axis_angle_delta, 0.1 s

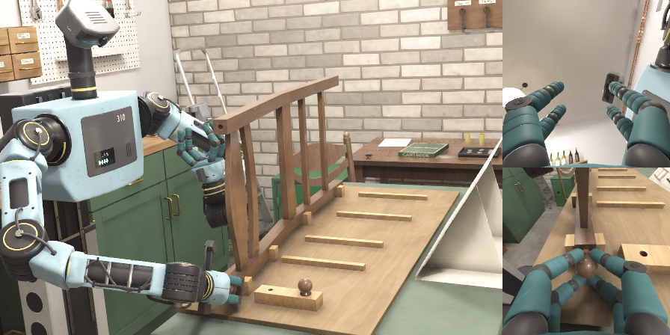R 484 -125 40, -7 89 -45, 100 8 0, 6, tips 19 -10 130, 19 12 130, -19 8 130, -19 -6 130. L 286 131 339, -23 0 97, -97 0 -23, 58, tips 19 37 131, 19 -37 131, -19 -37 131, -19 36 131. Base. Camera 1145 -1268 599, -44 87 -22, 90 44 -7

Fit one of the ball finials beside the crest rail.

right position: -0.1 0.7 0.1; rotation: 0.99 -0.16 0.05 0.1; gripper: 0.0; thumb: -0.1 0.5 -0.2; index: 0.0 -1.3 -0.6; middle: 0.0 -1.0 -0.5; ring: 0.0 1.0 -0.5
left position: 0.0 0.0 0.0; gripper: 5.8; thumb: 0.0 0.1 0.0; index: 0.0 0.0 0.0; middle: 0.0 0.0 0.0; ring: 0.0 0.0 0.0
base: 0.0 0.0 0.0
